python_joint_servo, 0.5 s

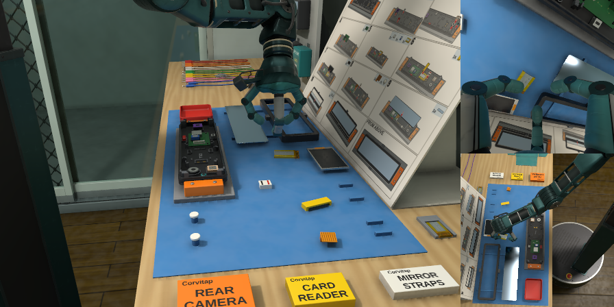R joints -58 35 49 -27 -104 -58, 346 366 59, -6 9 -99, -41 91 11, 48, tips 0 -33 137, 28 16 137, -28 16 137. Torso joints 787. Base. Camera 594 -423 370, -37 83 -41, 92 40 -2
arm.servo_j([-1.017, 0.605, 0.861, -0.480, -1.808, -1.016])
arm.gripper.move(0.048)
arm.move_thumb(0.000, -0.033, 0.137)
arm.move_index(0.028, 0.016, 0.137)
arm.move_middle(-0.028, 0.016, 0.137)
torso.move(0.787)
base.move(0.000, 0.000, 0.000)

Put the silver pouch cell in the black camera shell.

arm.servo_j([-0.949, 0.667, 0.736, -0.198, -1.927, -0.438])
arm.gripper.move(0.049)
arm.move_index(0.028, 0.017, 0.137)
